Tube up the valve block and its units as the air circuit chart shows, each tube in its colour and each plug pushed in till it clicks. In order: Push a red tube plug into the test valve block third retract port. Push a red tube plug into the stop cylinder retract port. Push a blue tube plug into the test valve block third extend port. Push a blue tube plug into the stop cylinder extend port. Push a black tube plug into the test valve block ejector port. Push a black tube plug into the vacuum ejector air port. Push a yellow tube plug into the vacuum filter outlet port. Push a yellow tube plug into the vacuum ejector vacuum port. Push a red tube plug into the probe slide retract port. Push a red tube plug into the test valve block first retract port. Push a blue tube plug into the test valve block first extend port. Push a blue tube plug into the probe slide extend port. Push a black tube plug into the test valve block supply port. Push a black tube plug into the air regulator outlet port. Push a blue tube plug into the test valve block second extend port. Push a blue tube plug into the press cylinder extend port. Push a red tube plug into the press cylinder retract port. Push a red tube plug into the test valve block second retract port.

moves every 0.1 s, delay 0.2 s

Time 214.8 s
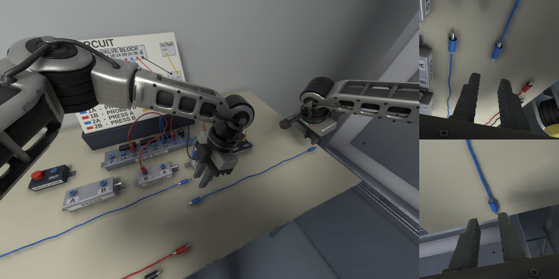C545 R595601346543589516465500594024e610531280 L495600304458588478545499411024e453527306 E500545

hold
R500500501500500499500
hold
hold
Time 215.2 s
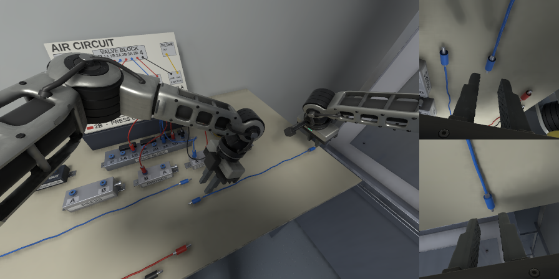C545 R599604348546587519462500592024e611531280 L497603303455587479543500410024e455529306 E500545

R504505502503499495500 L494504497497500505500
R509510505505498490500 L489510494495500510500
R511515506506498487500 L486515492494501513500
R512517506506499486500 L485517492493501514500
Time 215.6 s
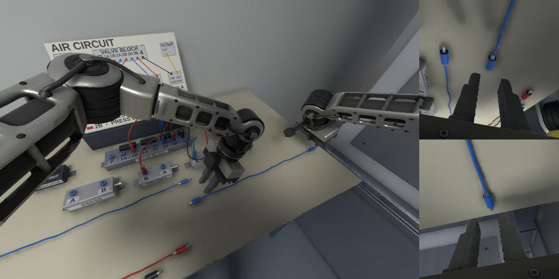C545 R601605349550584522461500592024e610533281 L495604303451584476543500410024e457531306 E500545

R508518504505499490500 L490519494495500510500
R504518502503499495500 L496520498498500505500
R501516500501500498500 L499517499499500503500
R500511500501500499500 L500512500
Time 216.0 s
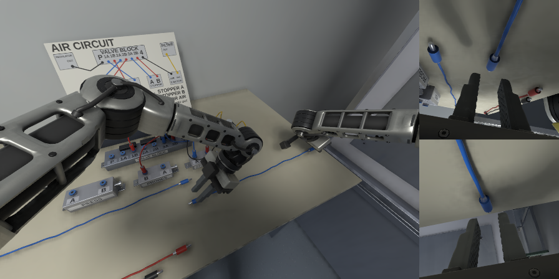C545 R605612351563573528459500591024e607536284 L490611300438573471543500410024e462537304 E500545

R499506500 L500507500
hold
L500500500
R500500500500500500476 L500499500500500500476
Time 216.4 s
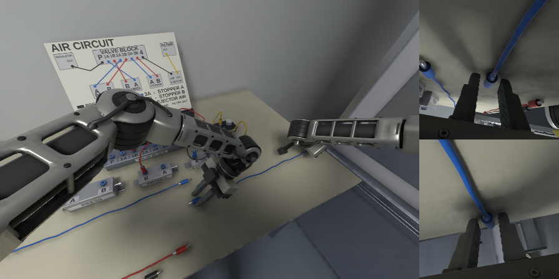C545 R605617351564571529459499591024e605539285 L490617300436571470543500410024e464542303 E500545

hold
L500500500
hold
hold
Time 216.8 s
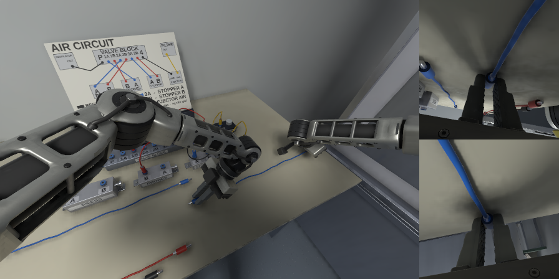C545 R605617351564571529459499591012e605539285 L490616300436571470543500410012e464542303 E500545

hold
R498485499499500502500 L503487502501500498500
R494469497498500504500 L506472503502500495500
R489456495497501507500 L508459504503500493500
R483452494495502510500 L507454505504499491500
R468458491494506514500 L498460507506495488500
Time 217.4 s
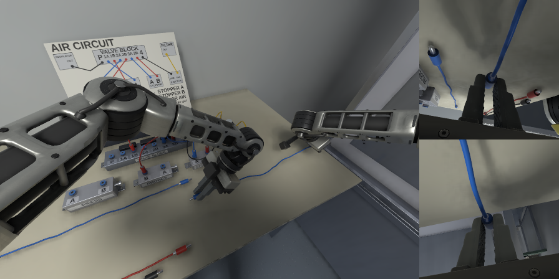C545 R602605350560575527459499591012e609533282 L492606301441576472542500409012e460533305 E500545

R453468487493511517500e492482507 L488470509508491485500
R442477485493514519500 L481479510509488484500
R437483484494516520500 L478485509510487484500
R436487484495516521500 L477488509511486485500
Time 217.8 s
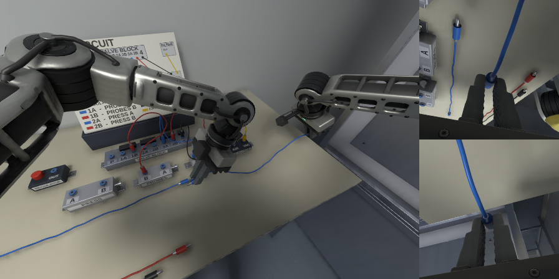C545 R587591346545588515470499595012e608527283 L490592304459588476551500414012e448523306 E500545

R435488485496516522500 L476488511512486486500
R435487485497516522500 L476487511512487486500e446487479
R435486486498516522500 L476486511513487487500
R434486487500516522500 L475486512514487488500
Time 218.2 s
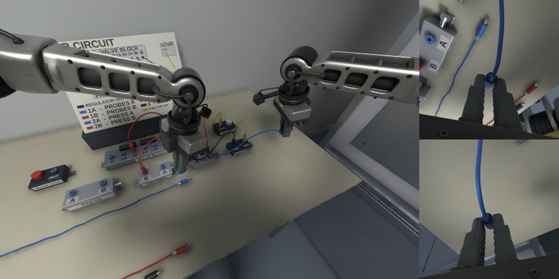C545 R555584338513599501497499600012e601526289 L478586309488599488569500428012e416515299 E500545

R435486487502516521500 L474486513515487488500
R435487488503516521500 L472487513516487489500
R435488489504516521500e491503506 L468487514516487490500
R435490489505515521500 L463488516517486490500
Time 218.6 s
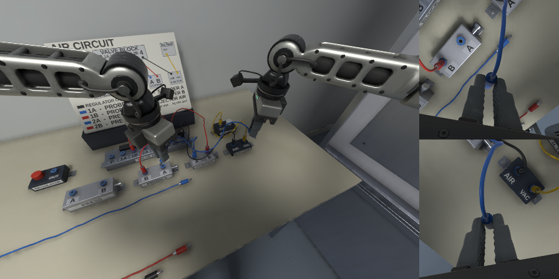C545 R526577333482598505522499598012e597528292 L467580315507599511583500444012e395514286 E500545

R435492489506515520500 L458488518518486491500
R435496490507514519500 L451489520519486492500e466517446
R437500490508514517500 L446491521519486493500e471518442
R441504491508513515500 L443493521519486495500
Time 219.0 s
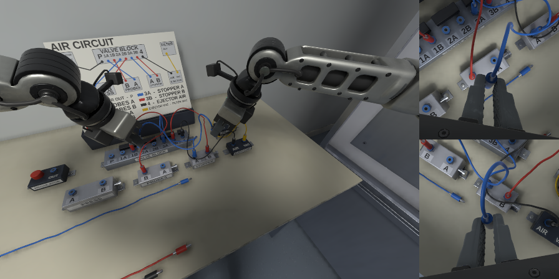C545 R501574329459589519541500591012e593529295 L451574322516592536592500460012e381518270 E500545

R445507492508511513500 L443495521518487496500
R453510494507509511500 L451502519515489497500
R462515497506507509500 L462511517512492498500
R473522501504504506500 L478522516507495499500
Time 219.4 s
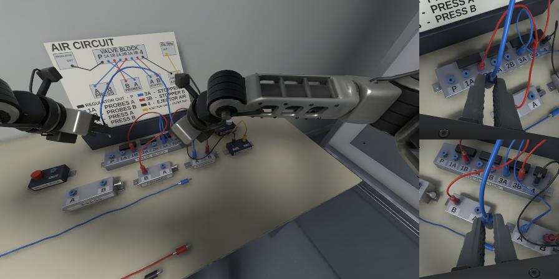C545 R474576326446575538558500582012e576536302 L424572333513575565598500481012e370529243 E500545

R482526504502502503500 L491530514503497500500
R488528506 L499534512
R491527506 L502534510501500500500
R493522505 L503529508
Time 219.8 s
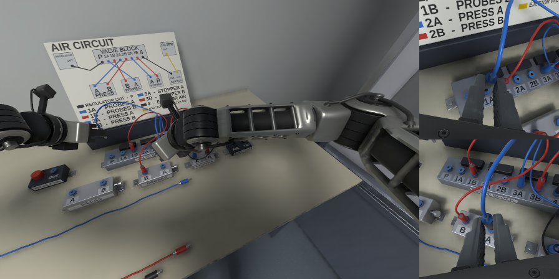C545 R465587327444570543561500579012e568546302 L418584339510571570599500486012e371531244 E500545

R496517504 L502522506
R498510502 L501512504
hold
R500500500
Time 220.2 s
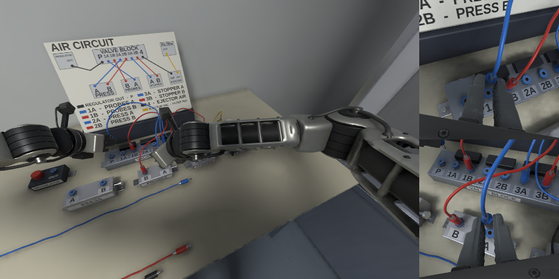C545 R463595329444570543561500579012e565551301 L419594342510570571599500486012e372531250 E500545

hold
L500500500
hold
R500500500
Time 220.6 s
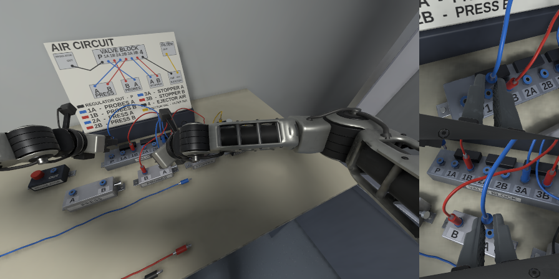C545 R462595329444570543561500579012e565551301 L419594342510570571599500486012e372531250 E500545

R499503498 L503504499
R497508496501500500500 L505508498e501498506
R497511495 L505511498500499499500
R498511496 L504511499
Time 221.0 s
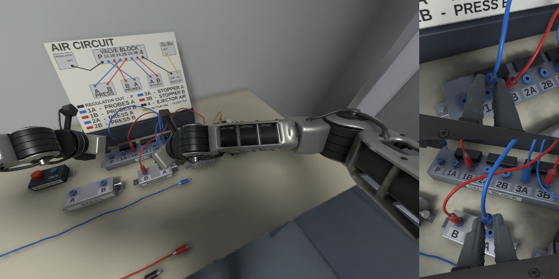C545 R462596328444570544561500579012e565551301 L420596342510570571599500486012e372532250 E500545

R499511498 L502512499
R500510500 L500510500
R500509500 L500509500
R500509500e500501500 L500508500
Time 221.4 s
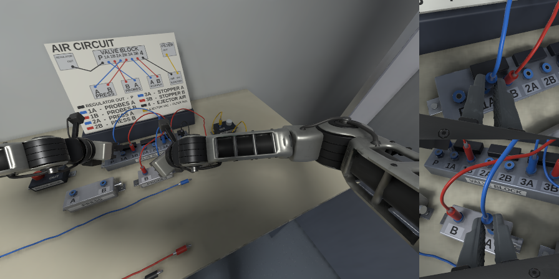C545 R461602327444570544561500579012e564555300 L421602341510570571599499487012e373533253 E500545

R500508500 L500508500
R500508500 L500508500
R501510500 L500510499499500500500
R501512500498500499500 L500512499498500500500
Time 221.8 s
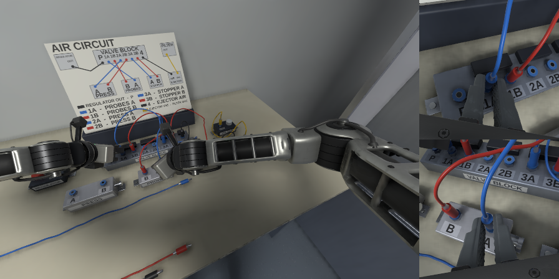C545 R461604327443569544561499579012e564556300 L421604342510569571599500487012e373534255 E500545

R501513499498500498500 L500513498497500500500
R502514499497500497500 L500515498496500500500
R502514499
hold
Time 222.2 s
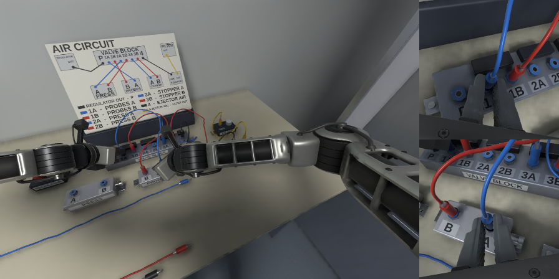C545 R461607327443570544561500579012e563558300 L421606342509570571599500487012e373534256 E500545

hold
R501505500499500498500 L500505499498500500500
R501500500500500500512 L500501500500500500512
R501499500 L500500500
hold
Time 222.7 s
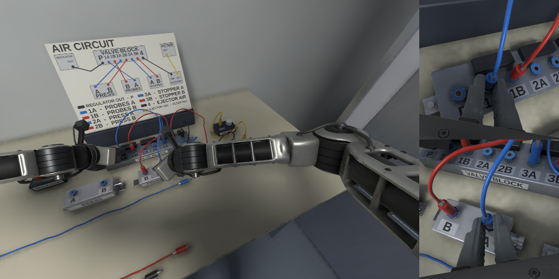C545 R461606327443570544561500579014e564558299 L421606342509569571599500487012e373535255 E500545

hold
R501498499 L500498498
R506489495 L499488491
R513476490 L497476483
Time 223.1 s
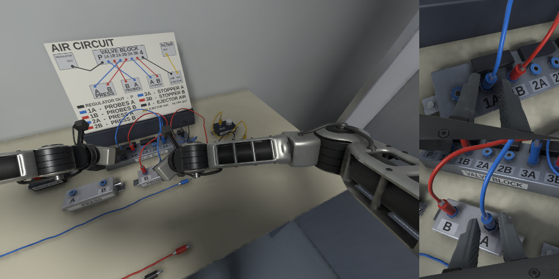C545 R462606327443570544561500579024e564557299 L421606341509570571599500487024e373534255 E500545

R520464485e520480503 L497467477498503500500
R524459483500500499500e522475503 L496465475495506501500
R521461484499500498500e518474503 L497473481491513502500
R517467487498500497500e512474503 L497484488487518503500
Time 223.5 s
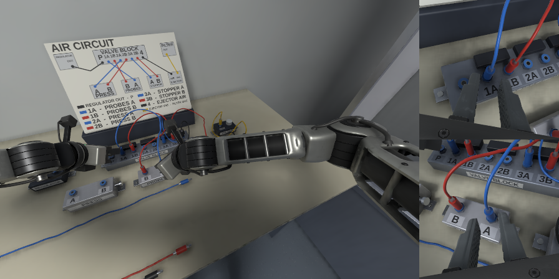C545 R468594322443570544561500579024e573550300 L420595333511571569599500484024e370532241 E500545

R514472488497500497500 L496488492485522505500
R513477487497499496500 L496488492484524506500
R513485485497499496500 L497487491485525508500
R512493484497499495500 L495487491485526509500
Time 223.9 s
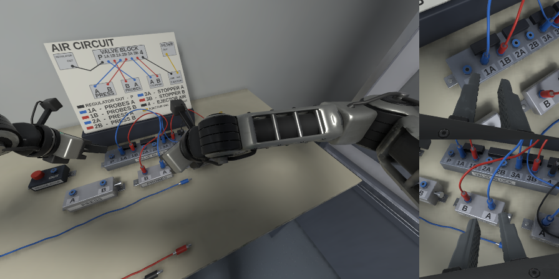C545 R476579315446573542561500579024e578540301 L418587328523584549590500457024e370531239 E500545

R510499483496499495500 L494487492486525511500
R509503482496499495500 L492487493488525513500e506487524
R510505481496498495500 L491488492489525514500
R510506481496498494500 L490487493490525515500
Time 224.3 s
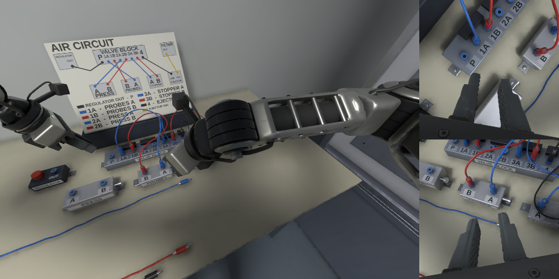C545 R480577309450578538560499580024e579537301 L416582324524594524571500430024e371529246 E500545

R510507480495498493500 L490489493491525516500
R511509478494497492500 L489490494493524516500
R513512475493496489500 L487494494495524517500
R515516473492496486500 L486498494496524518500
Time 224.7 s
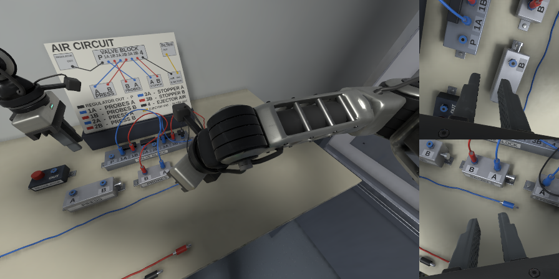C545 R484579300456584531557500582024e578536301 L412576321506600503539500408024e374524256 E500545

R518522469489495482500 L484505494497523517500
R520527466487493477500e477499506 L484512494499522516500
R521529465486493475500e469501505 L483523494501522515500
R521530465487493475500 L483536494502522515500
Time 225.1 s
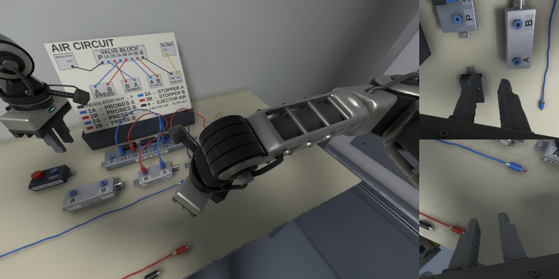C545 R491587288474595517552499586024e574535302 L405575319480598500503500400024e375522259 E500545

R518526470490495480500 L486544496503519514500
R513519480494497487500 L490545498503516511500
R509513487497498492500 L494538498503512507500
R505508492498499496500 L496529499503508505500
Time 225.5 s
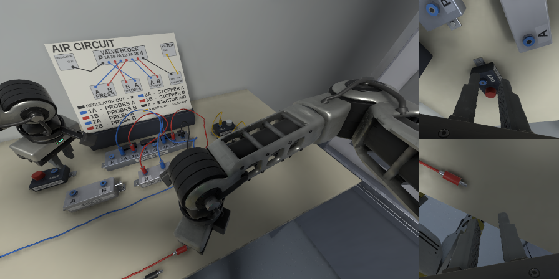C545 R501600272510599496542500591024e560539304 L398593316459590514468500405024e374528256 E500545

R502504496499499498500e499502501 L498517499502504503500e501501503
L500506500
R500500500
hold
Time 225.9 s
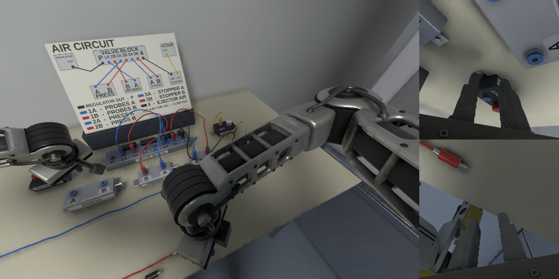C545 R503603269516598493540500592024e558540304 L396603316455587521458500409024e374529257 E500545

hold
B500500503
B500500511
B500500522
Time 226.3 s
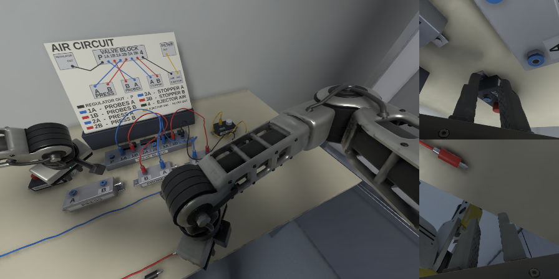C545 R502603269516598494540499592024e558540304 L396603316455587521458500409024e374529257 E500545

L499500499 B500500534
B500500544
B500500552
R499500500 B500500560
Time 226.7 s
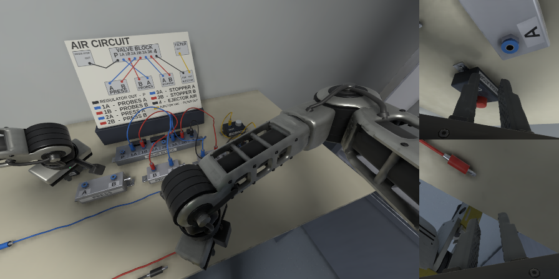C545 R502603269516599493540500592024e559540303 L396603316455587521458500409024e374529259 E500545

L499500500 B500500567
B500500571
B500500574
L500500499 B500500577
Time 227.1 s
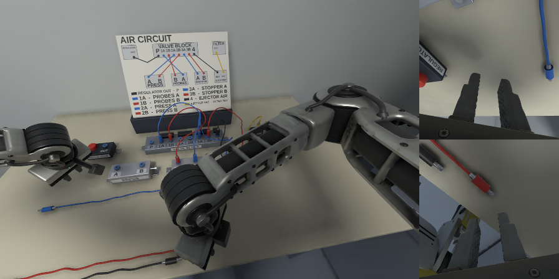C545 R502603269516599493540500592024e560540303 L396603316455587521458500409024e375529260 E500545

B500500577
B500500576
B500500572
B500500568
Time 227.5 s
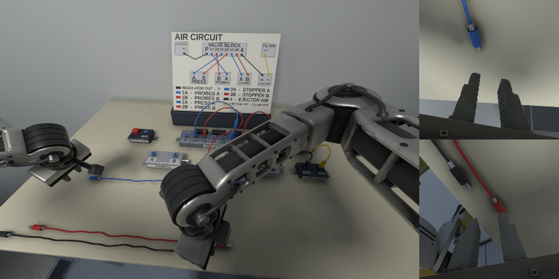C545 R502603269516598493540499592024e558540304 L396603315455587521458500409024e374529256 E500545

B500500562
L501500501 B500500554
B500500545
B500500536
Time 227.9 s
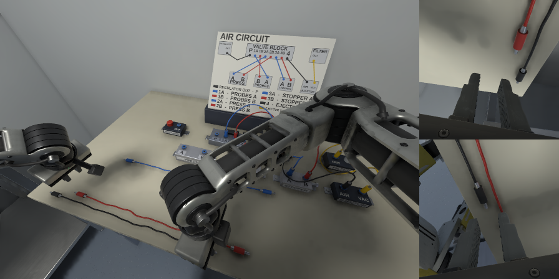C545 R502603269516598494540499591024e558540304 L396603316455587521458501409024e374529256 E500545

B500500525
B500500514
R501500500 L501500501
hold
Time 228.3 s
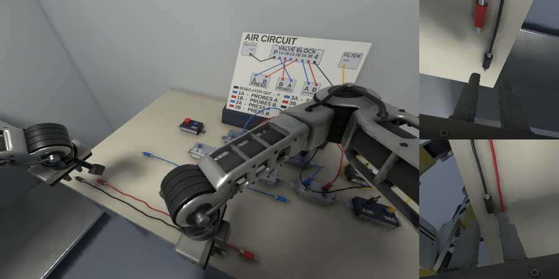C545 R502603269516598494540499591024e558540304 L396603316455587521458500409024e374529256 E500545

hold
hold
R501506499498495496503 L497504503502500504500
R502512498497489492500 L493509506504500508500
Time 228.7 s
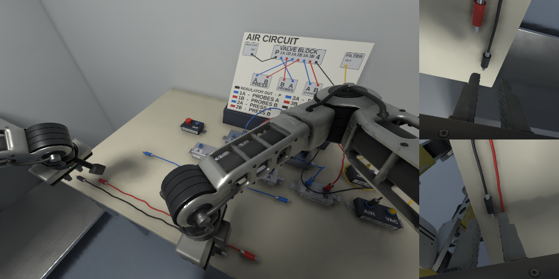C545 R502603269516599494540499592024e558540304 L396603316455587521458500409024e374529257 E500545

R503516498496486489500 L491512508504500511500
R503518498496485487500 L490513508505500512500
R503520499498488489500e484505499 L492517507505500510500e507513516
R502520500499493492500e483510496 L495521504503500508500
